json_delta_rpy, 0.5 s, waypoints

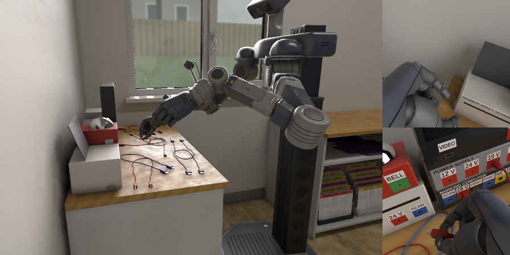R 599 -66 851, 34 65 -68, 88 -47 -1, 1, tips 16 35 124, 16 58 125, 6 45 63, -10 43 56, -22 42 51. L 528 268 997, 56 -47 -69, -65 -76 -1, 18, tips 15 -24 124, 16 -70 125, 6 -43 75, -10 -40 66, -22 -39 60. Base. Camera 518 1121 1175, -11 -97 -23, -99 12 0

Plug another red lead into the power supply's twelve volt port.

{"right": {"position": {"x": 34.1, "y": -20.2, "z": 19.8}, "rotation": {"roll": -0.2, "pitch": -0.2, "yaw": -28.4}, "grip": 0.00, "thumb": {"thumb_x": 3.0, "thumb_y": 22.2, "thumb_z": -9.0}, "index": {"index_x": 3.7, "index_y": -21.0, "index_z": -9.0}, "middle": {"middle_x": -0.1, "middle_y": -0.8, "middle_z": 0.8}, "ring": {"ring_x": -0.1, "ring_y": 0.3, "ring_z": -0.3}, "little": {"little_x": 0.4, "little_y": 0.0, "little_z": 0.0}}, "left": {"position": {"x": 0.0, "y": -0.1, "z": 0.2}, "thumb": {"thumb_x": 0.1, "thumb_y": 0.2, "thumb_z": 0.0}, "index": {"index_x": -0.2, "index_y": -0.1, "index_z": 0.0}, "middle": {"middle_x": 0.0, "middle_y": 0.0, "middle_z": 0.1}, "ring": {"ring_x": -0.2, "ring_y": 0.0, "ring_z": -0.6}, "little": {"little_x": 0.2, "little_y": 0.0, "little_z": 0.1}}, "base": {"forward": 0.1, "left": 0.0, "turn_left": 0.0}}
